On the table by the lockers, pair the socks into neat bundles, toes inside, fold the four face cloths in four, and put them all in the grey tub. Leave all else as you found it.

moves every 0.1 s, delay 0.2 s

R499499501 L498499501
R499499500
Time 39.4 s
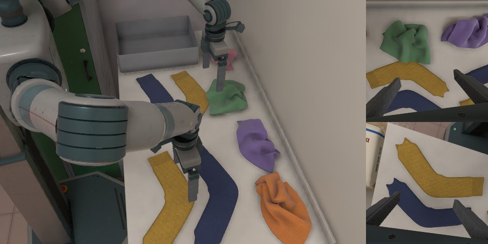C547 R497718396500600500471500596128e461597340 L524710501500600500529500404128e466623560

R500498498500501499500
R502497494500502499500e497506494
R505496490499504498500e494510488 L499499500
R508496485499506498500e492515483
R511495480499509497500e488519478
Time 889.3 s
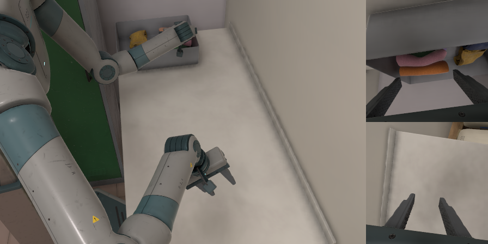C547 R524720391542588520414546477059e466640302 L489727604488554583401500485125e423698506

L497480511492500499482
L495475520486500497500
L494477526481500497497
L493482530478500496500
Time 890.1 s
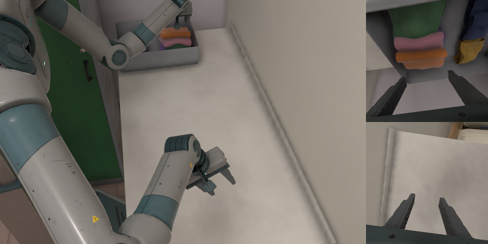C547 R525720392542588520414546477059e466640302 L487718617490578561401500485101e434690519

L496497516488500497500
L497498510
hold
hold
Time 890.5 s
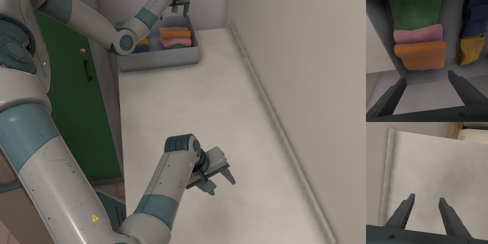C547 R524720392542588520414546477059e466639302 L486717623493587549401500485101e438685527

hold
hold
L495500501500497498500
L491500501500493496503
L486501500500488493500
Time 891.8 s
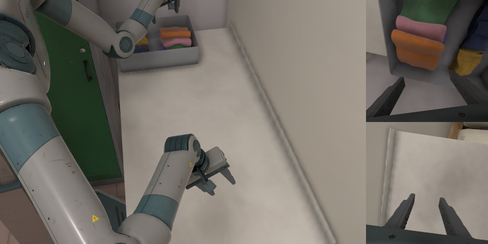C547 R524720392542588520414546477059e466639302 L476717624496588547413521454108e437686524

L478501501501480489503
L479501501501481489500
L479501501502481488500
L479501501502481488500
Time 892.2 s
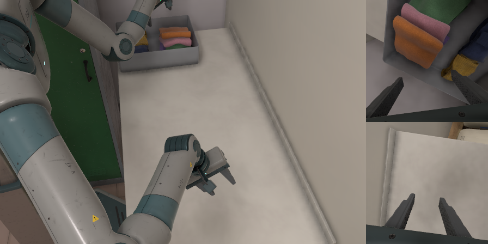C547 R524720392542588520414546477059e466639302 L469718624497588547429532437115e436687521

L479501501501480488505
L479501501501481488500e505499491
L479501501501481488500
L479501501501481488500
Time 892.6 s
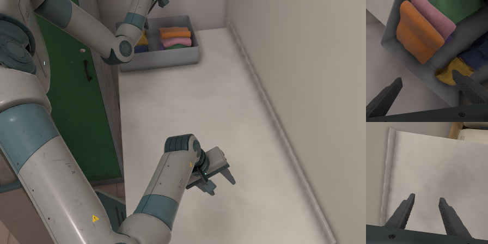C547 R524720392542588520414546477059e466639302 L462718625499588548453542423120e437688517

L479501501501481489504
L480501501501482490500
L482501501501484491500
L485501501501487492500
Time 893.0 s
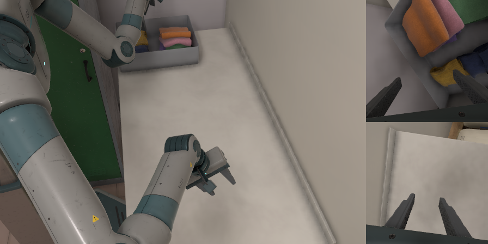C547 R524720392542588520414546477059e466640302 L456719625501587549474547416124e437688514

L489501501501490494500
L493500500
hold
hold
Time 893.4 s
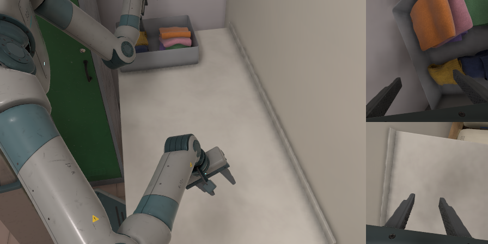C547 R524720392542588520414546477059e466640302 L452719625501587550493550414124e438688513

hold
hold
L501499501
L507496500501501499500
L516490500502501497500e500500501
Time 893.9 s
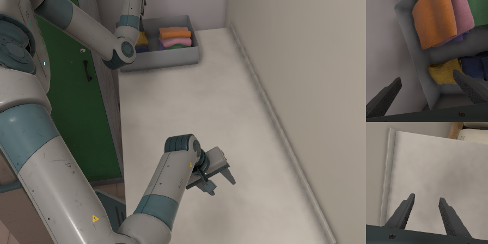C547 R524720392542588520414546477059e466640302 L451719625501587550495550414124e438688512

L527485498502502495500e498501501
L537480495503503493500e496503502
L548476491503505492500e495503501
L557473485503507491500e494504501
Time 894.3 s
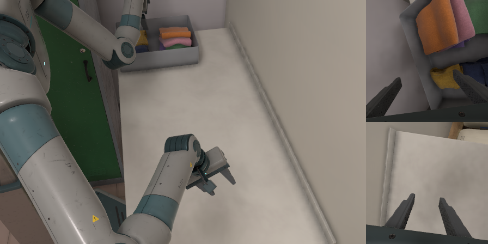C547 R524720392542588520414546477059e466640302 L459715624506585552496552415124e438688512

L565471478503508490500e493504501
L569472469502509490500e492506501
L572474459501510490500e492506501
L573477449500511490500e491507500
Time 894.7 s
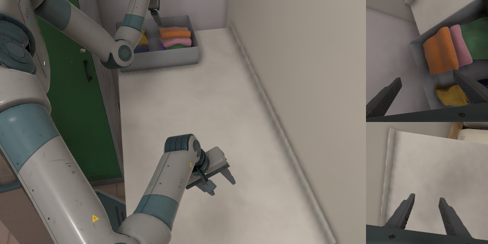C547 R524720392542588520414546477059e466639302 L476707619517583554495555417124e436689513

L571482440498512491500e490507500
L566488432497513492500e490507500
L559493427495513494500e490507500
L551499425494513495500e490507499
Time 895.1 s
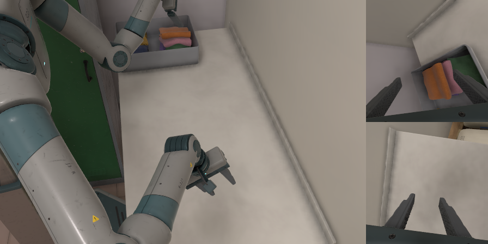C547 R524720391542588520414546477059e466640302 L500700601531580551491556418124e433691512

L543502425494513497500e490506499
L534506428494512498500e491506499
L525508434494510499500e492505499
L518509443495508500500e493505499
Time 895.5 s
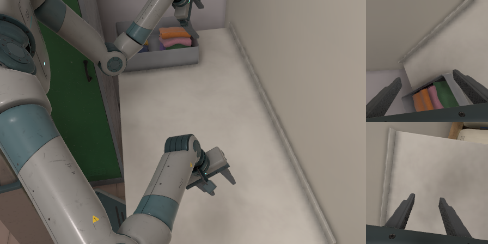C547 R525720391542588520414546477059e466639302 L517700573542581541480552417124e429694512

L512508454496507500500e495503500
L507507466497505501500e496502500
L503504479497504500500e498501501
L501502490498502500500
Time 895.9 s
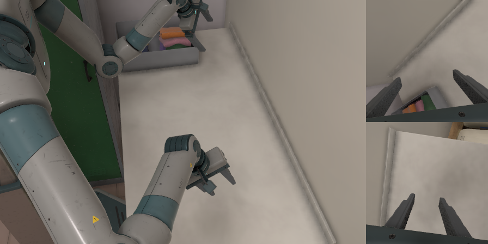C547 R524720391542588520414546477059e466640302 L522702558544583534474548416124e427695511

hold
hold
hold
hold
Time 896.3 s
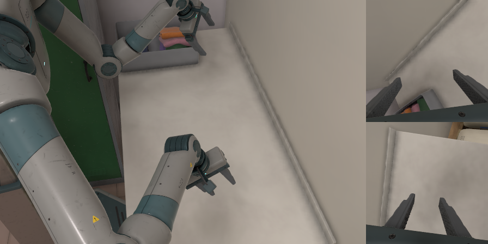C547 R524720392542588520414546477059e466640302 L523703554544584532472547416124e427696511

hold
hold
hold
hold
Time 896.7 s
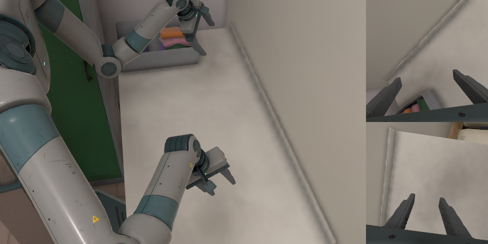C547 R524720391542588520414546477059e466640302 L523703554545584531472546416124e427696511

hold
hold
hold
hold
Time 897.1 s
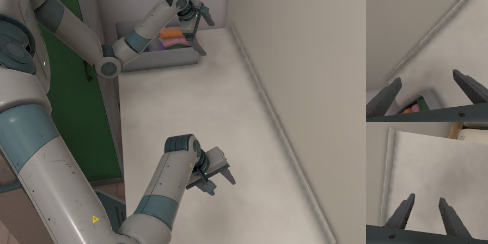C547 R524720391542588520414546477059e466640302 L523703554545584531472546416124e427696511

done
